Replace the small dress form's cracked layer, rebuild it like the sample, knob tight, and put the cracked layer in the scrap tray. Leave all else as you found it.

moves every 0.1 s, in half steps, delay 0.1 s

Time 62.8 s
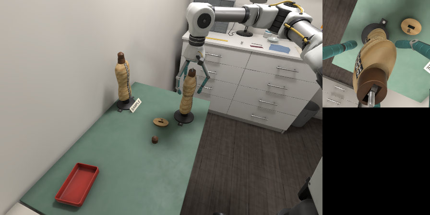C541 R538609407500600500407500536083t500452700i542524700m458524700e624537428

Rt500505500i496498500m504497500
Rt500505500i496497500m505498500
Rt500505500i496497500m505498500
Rt500505500i496497500m505498500
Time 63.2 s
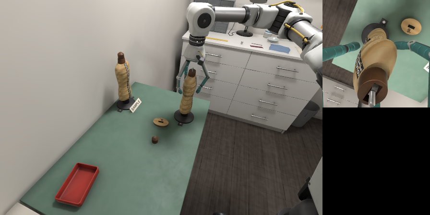C541 R538609407500600500407500536071t500459700i537521700m464521700e624537428

Rt500506500i495498500m505497500
Rt500506500i495498500m505497500
Rt500506500i495498500m505497500
Rt500502499i499499499m502499499
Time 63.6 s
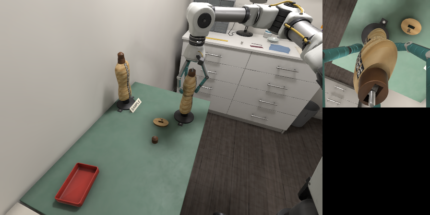C541 R538609407500600500407500536060t500465700i532519699m469519700e624537428

Rt500506498i494496498m507495498
Rt500510497i488493497m512492496
Rt500513497i485491497m515490496
hold
Rm514491497
Rt500512498i488491497m513490497
Ri489490497
